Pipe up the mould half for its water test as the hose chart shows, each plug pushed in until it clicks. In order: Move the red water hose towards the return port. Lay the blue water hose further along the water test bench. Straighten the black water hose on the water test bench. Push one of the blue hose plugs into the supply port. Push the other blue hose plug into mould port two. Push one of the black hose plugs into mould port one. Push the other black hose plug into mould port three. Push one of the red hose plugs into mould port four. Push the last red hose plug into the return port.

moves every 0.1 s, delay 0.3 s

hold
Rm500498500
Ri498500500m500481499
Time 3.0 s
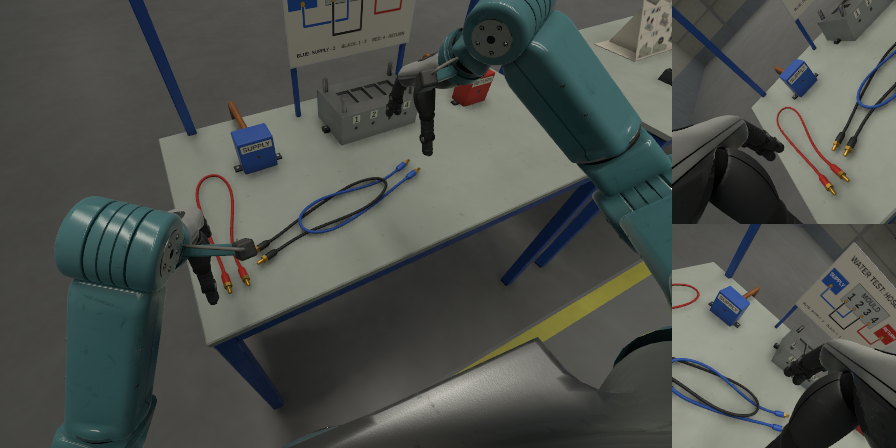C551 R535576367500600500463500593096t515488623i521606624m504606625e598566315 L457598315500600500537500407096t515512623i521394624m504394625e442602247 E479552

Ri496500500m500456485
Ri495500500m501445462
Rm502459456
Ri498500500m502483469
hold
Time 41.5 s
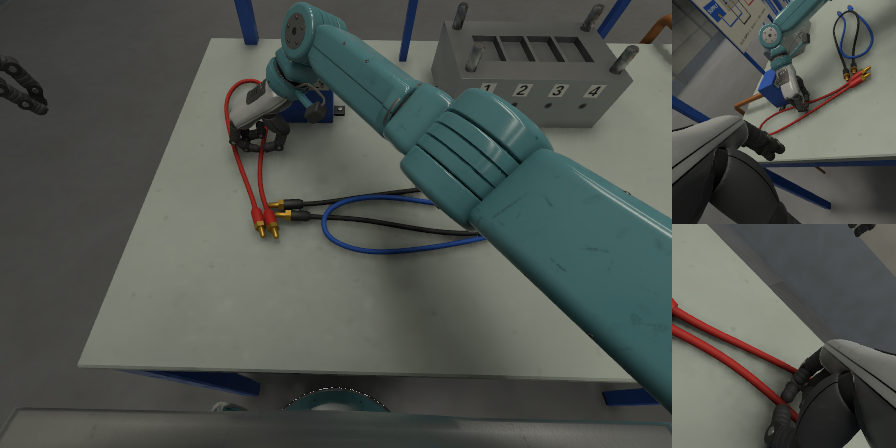C559 R471604355500600500400500499000t518538605i519557606m506545563e534549300 L401561326500600500423500437096t515512623i521396625m504393625e375553255 E501559

Rt500503499m500500501
R500502500t500498500i500502500m500499505
Rt500500501i500500501m500499511
Rt500502499i500498500m500499507
Rt500505499i500496499m500501500
Rm500500497
Rm500500497
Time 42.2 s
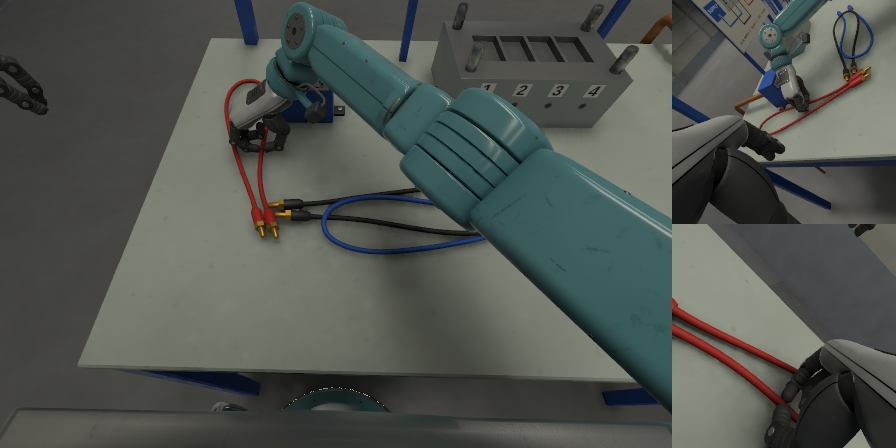C559 R471604355500600500400500499000t518537605i519557606m507543571e534549300 L401561326500600500423500437096t515512623i521396625m504393625e375553255 E501559

Rm500500497
Rm500500497
Rm500500497
Rm500500497
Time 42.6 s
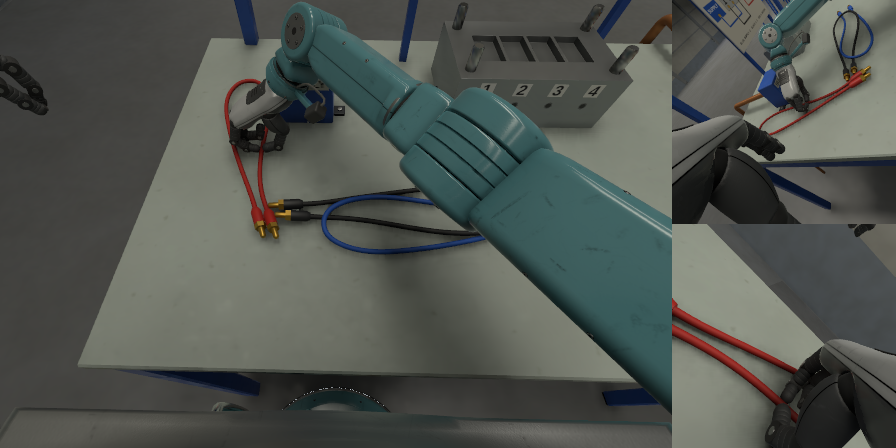C559 R471604355500600500400500499000t518538605i519557606m507544568e534549300 L401561326500600500423500437096t515512623i521396625m504393625e375553255 E501559

R500500500
R500489499m500501498
R500476498500501501500i501496499e520501508
R500462495500501503500e529495512
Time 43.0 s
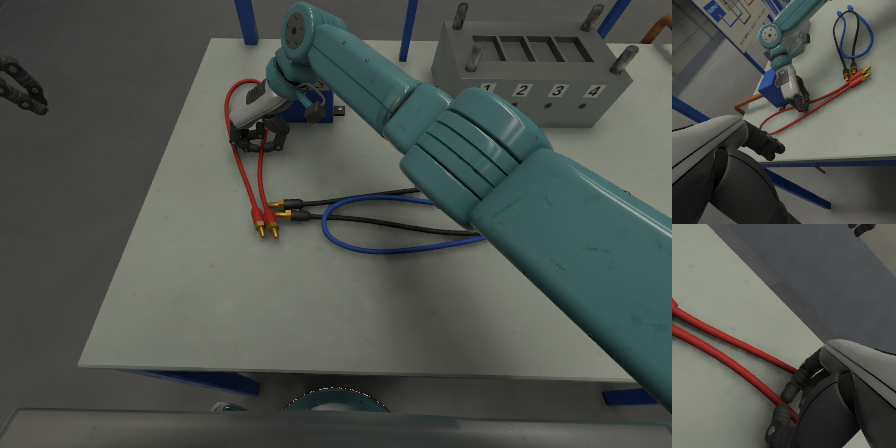C559 R471604355500600500400500499000t518538605i519557606m507544564e534549300 L401561326500600500423500437096t515512623i521396625m504393625e375553255 E501559

R500454491499501504500e531488513
R500451490499501504500t501505497i501495498e529481511
R501451491500501504500e525474510
R501450490500501505500e522469509
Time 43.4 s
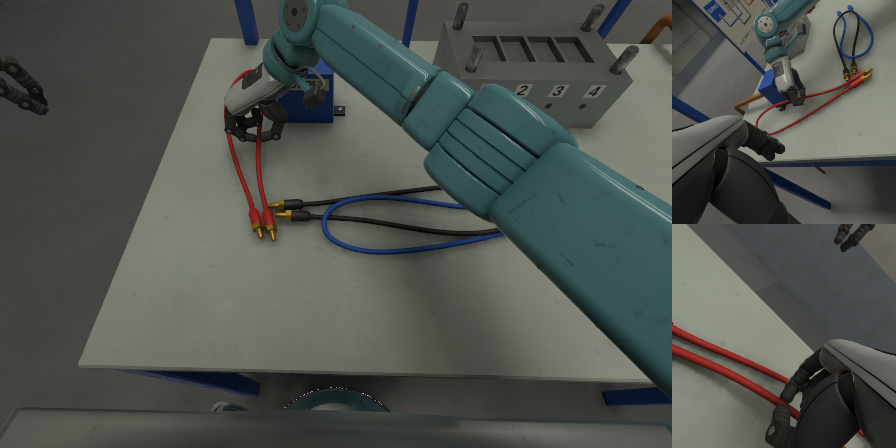C559 R471592354498600501400498500000t518538606i519557607m507545563e545548304 L401562326500600500423500437096t515512623i521396625m504393625e375553255 E501559

R501450490499501505500e519466505
R501451491499502505500e515470503
R500451491500503505500
R500451491500504505500
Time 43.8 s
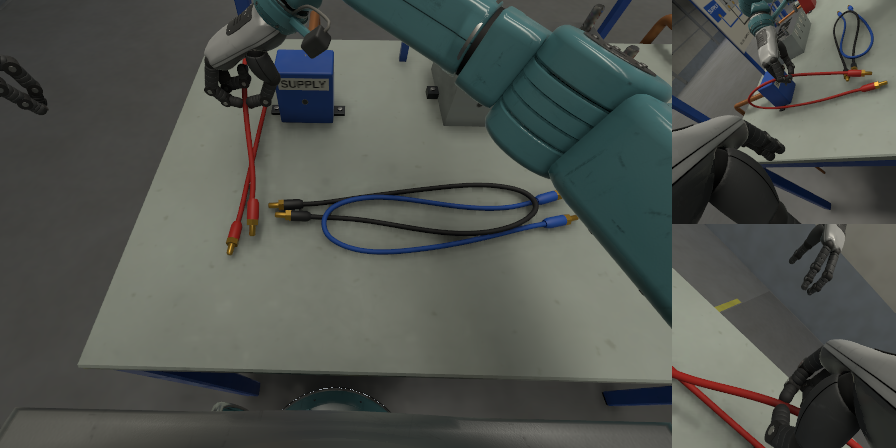C559 R471571350492600501400492502000t518538606i519556607m507545563e555535308 L401561326500600500423500437096t515512623i521396625m504393625e375553255 E501559

R501450491500506506500
R501451491500507507500
R501451491500508507500e514477497
R501450491501509507500
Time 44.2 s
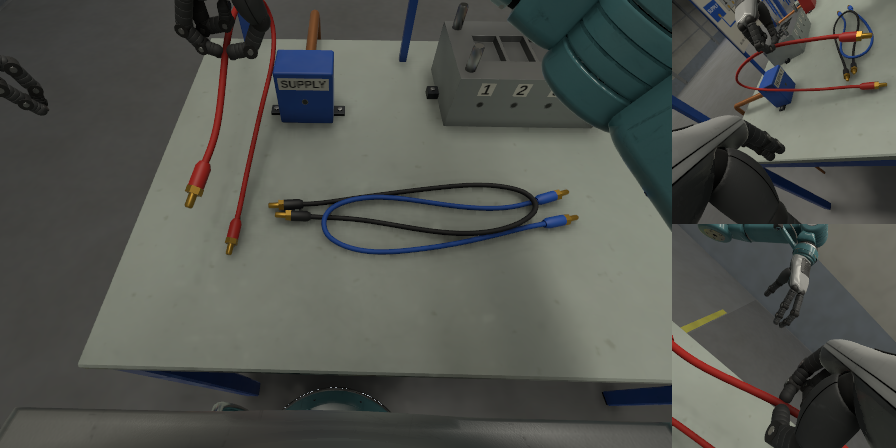C559 R471549346484599501402484507000t518538606i519556607m507545563e560525308 L401562326500600500423500437096t515512623i521396625m504393625e375553255 E501559

R501451491501510506500
R501451491502510507500
R501451491502510507500
R502451491502510507500t500506497e508471490
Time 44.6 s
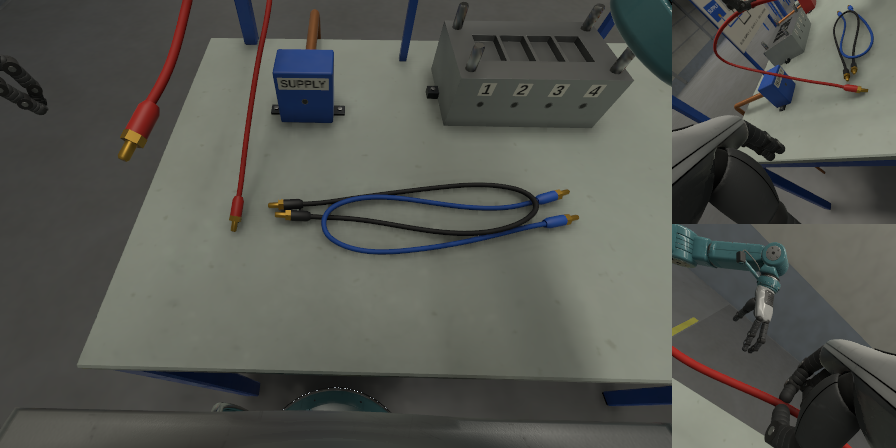C559 R471527342475597505405474520000t518538606i519556607m507545563e565515306 L401561325500600500423500437096t515512623i521396625m504393625e375553255 E501559

R505452490502511506500e510471488
R516456489502512506500
R527463489502513505500
R538475490502512503500
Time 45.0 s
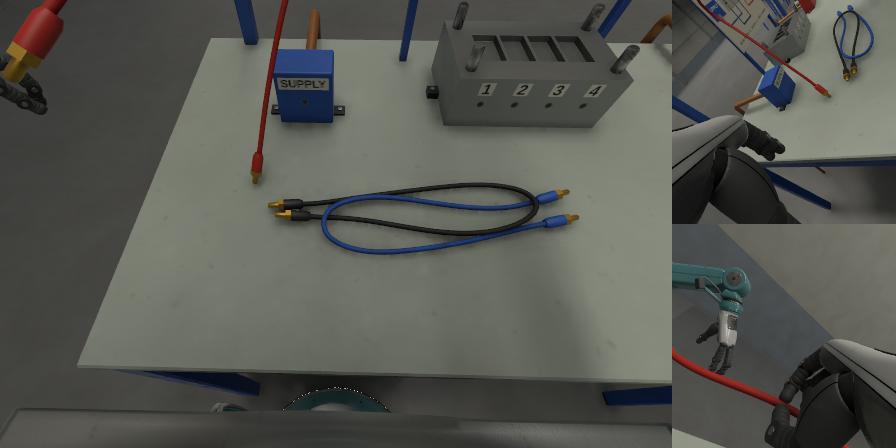C559 R472506338466593513413464533000t518538606i519556607m507545563e569503302 L401561325500600500423500437096t515512623i521396625m504393625e375553255 E501559

R544486491501511502500
R548494492500511501500
R549498493500511500500e541498484
R549499492500510499500e540498481
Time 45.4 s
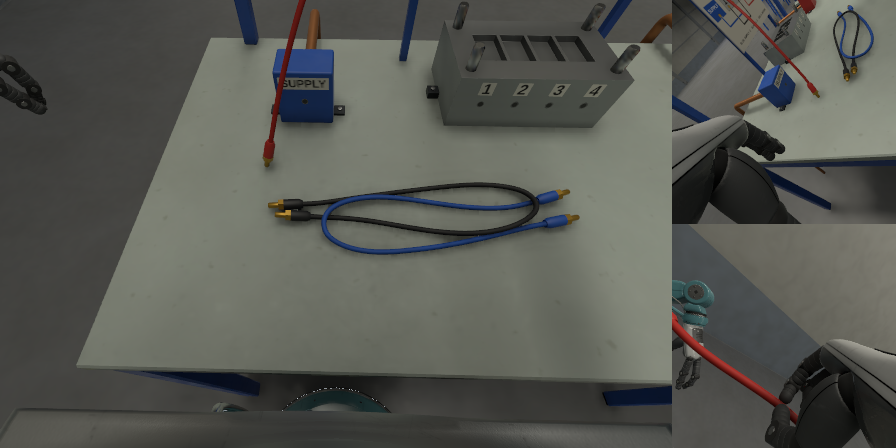C559 R485492334464591522422458547000t518538606i519556607m507545563e583497297 L401561325500600500423500437096t515512623i521396625m504393625e375553255 E501559

R549500492500510499500
R549500493499510499500
R549500494499510499500
R549500493500510500500
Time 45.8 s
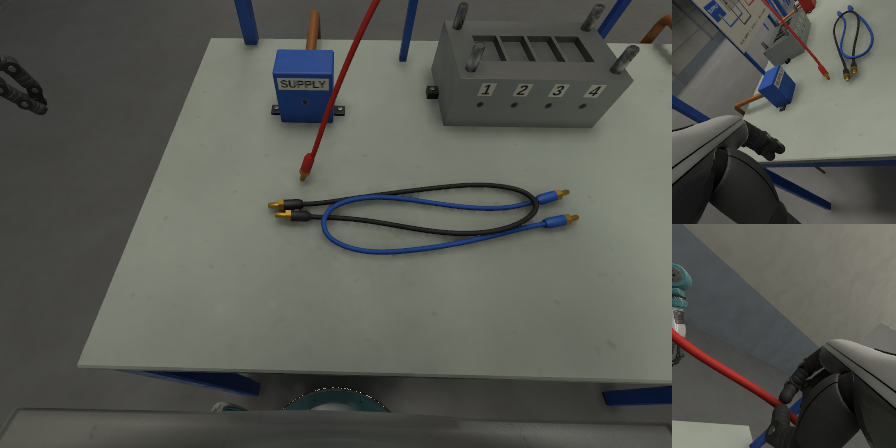C559 R506492331467590528431457559000t518538606i519556607m507545563e601498290 L401561326500600500423500437096t515512623i521396625m504393625e375553255 E501559

R549500492500510500500
R549499493499510499500e528506474
R549499493499510499500
R549499493500510499500
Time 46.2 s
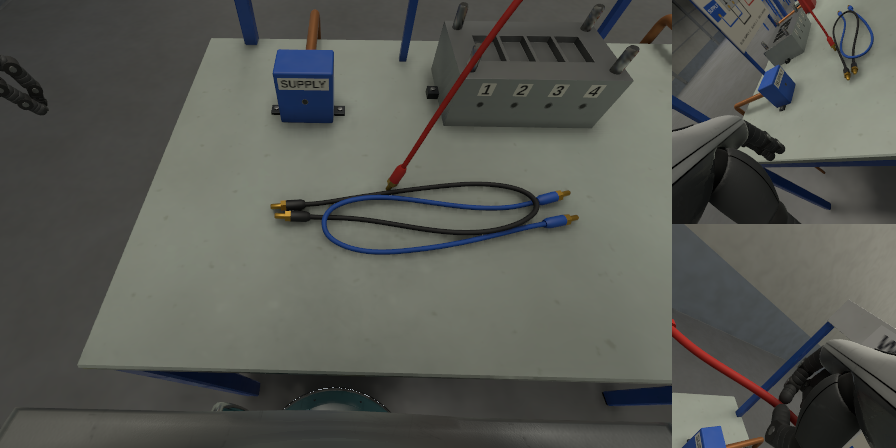C559 R528492328471590533441457568000t518538606i519556607m507545563e615502281 L401561326500600500423500437096t515512623i521396625m504393625e375553255 E501559

R549500493500510500500
R549500493499510500500
R549500493499510499500
R548499493500510499500
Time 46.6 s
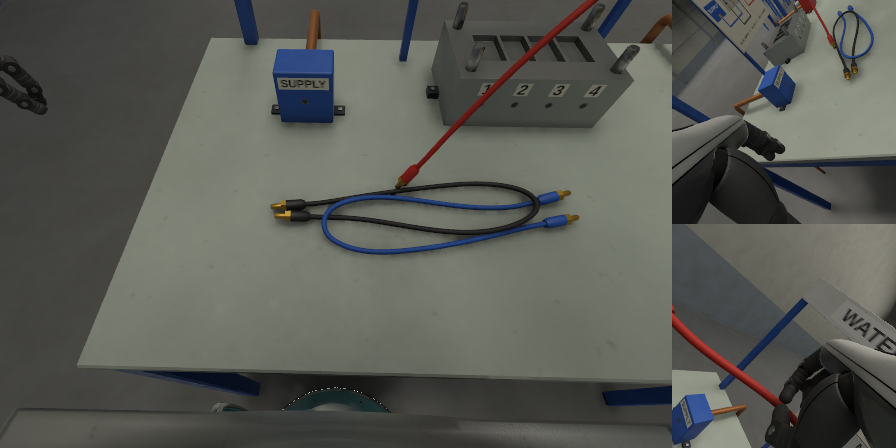C559 R549491325477590537452457577000t518538606i519556607m507545563e626506270 L401561325500600500423500437096t515512623i521396625m504393625e375553255 E501559

R545499493500510500500e514509475
R528499495
R509500498
R500501501
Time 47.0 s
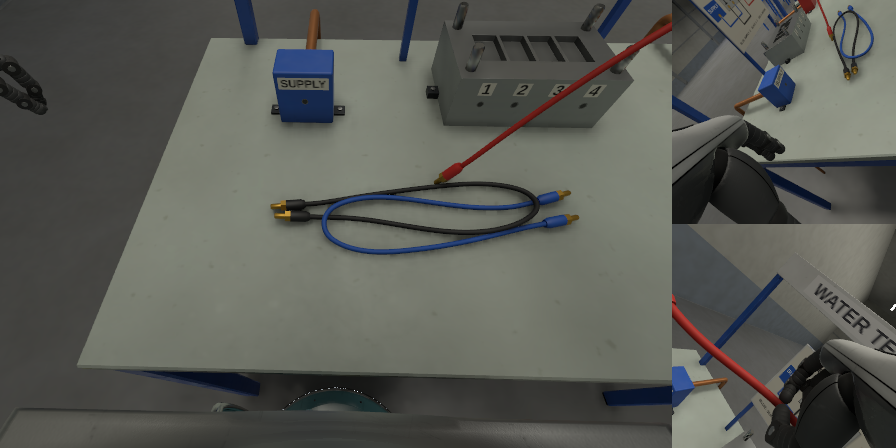C559 R571491323483590539464457583000t518538606i519556607m507545563e633511259 L401561325500600500423500437096t515512623i521396625m504393625e375553254 E501559

R499500501500501499500
hold
hold
hold
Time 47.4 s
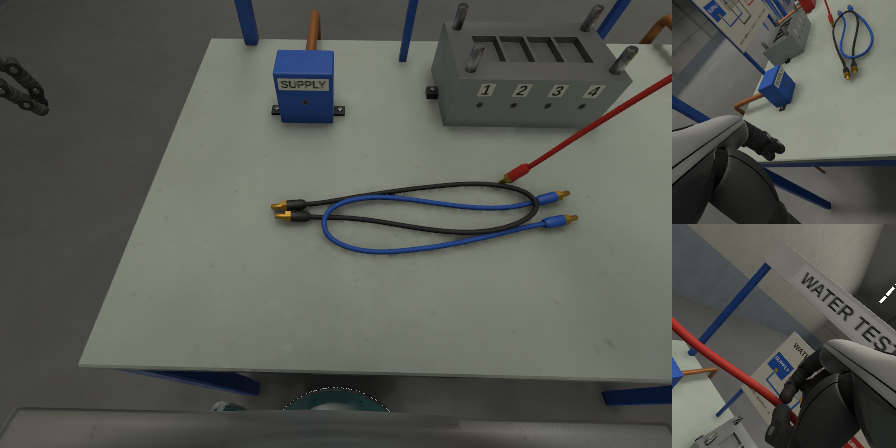C559 R576492322484590539467457584000t518538606i519556607m507545563e634512258 L401562326500600500423500437096t515512623i521396625m504393625e375553254 E501559

hold
R500499499
R500498498
R500498498
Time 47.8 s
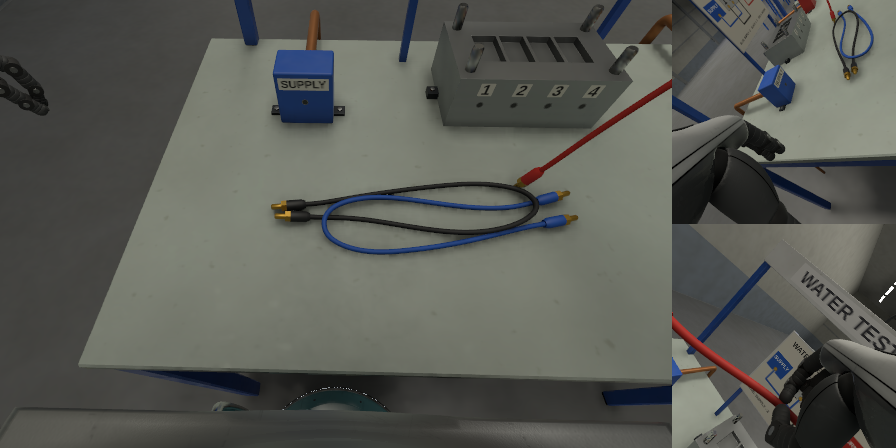C559 R575492322485590540467457584000t518538606i519556607m507545563e634512258 L401562326500600500423500437096t515512623i521396625m504393625e375553255 E501559

hold
hold
hold
R520500496500504500500
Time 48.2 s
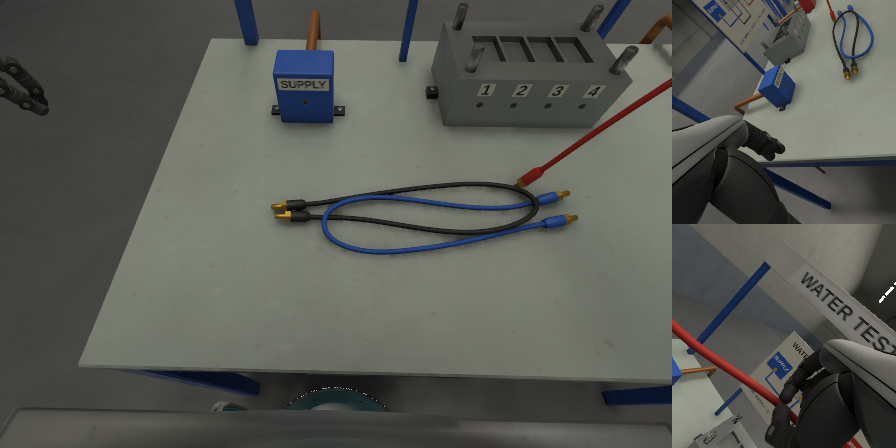C559 R576491321485590540467457584000t518538606i519556607m507545563e634512258 L401562326500600500423500437096t515512623i521396625m504393625e375553255 E501559

R541500494500508500500
R551499492500510500500
R550499493499510500500
R548500493499511500500
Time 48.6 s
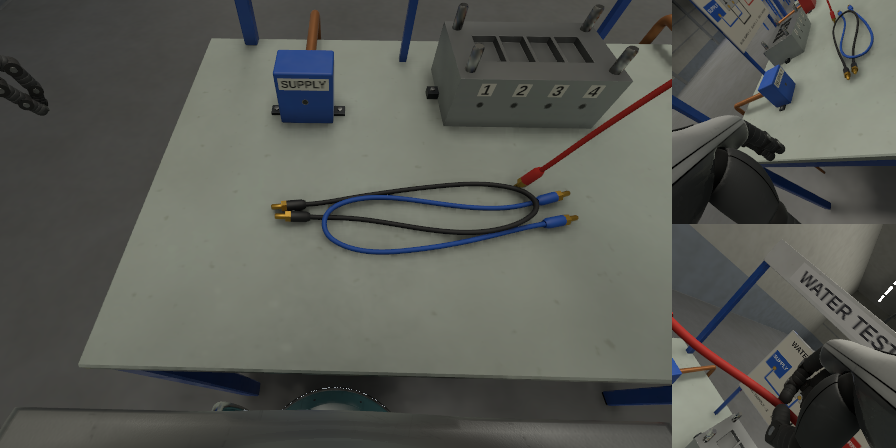C559 R581491320487590540471457586000t518538606i519556607m507545563e636514254 L402562326500600500423500437096t515512623i521396625m504393625e375553254 E501559

R548500493500511500500
R549500493500510500500
R549500493500510500500
R549500493500511499500
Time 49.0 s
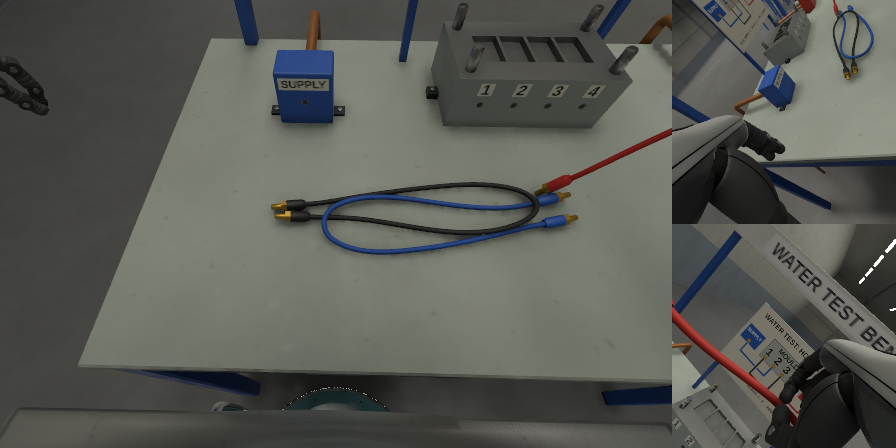C559 R603491318492591541485458589000t518538606i519556607m507545563e639519246 L401562326500600500423500437096t515512623i521396625m504393625e375553255 E501559

R548500493500511499500
R547503494499512500500
R546508495499514500500
R538516496498516499500
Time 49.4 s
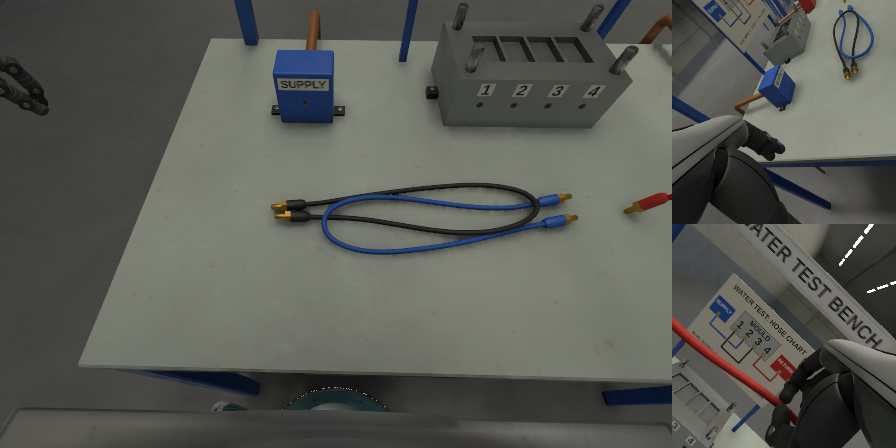C559 R625491315499591542498458591000t518538606i519556607m507545563e640522242 L401562326500600500423500437096t515512623i521396625m504393625e375553255 E501559

R529523498498518500500
R520528500497519500500
R513531501497519501500
R507533503497518501500
